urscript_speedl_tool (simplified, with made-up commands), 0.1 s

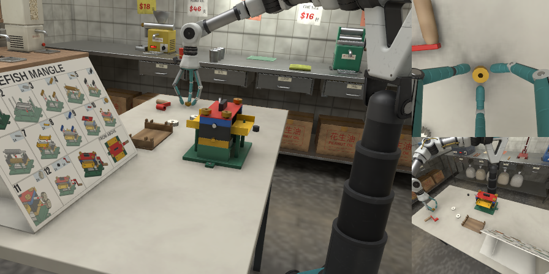R -53 394 1548, 0 100 0, 92 0 38, 38, tips 0 -26 199, 22 13 199, -23 13 200. Base. Camera 413, 2 34 94, 100 -6 0

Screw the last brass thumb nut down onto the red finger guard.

speedl(in_tool([0.000, 0.000, 0.000, 0.00, 0.00, 0.00]), a=5)
rq_move(199)
set_thumb([0.000, 0.000, 0.000])
set_index([0.000, 0.000, 0.000])
set_middle([0.000, 0.000, 0.000])
set_base([0.000, 0.000, 0.00])
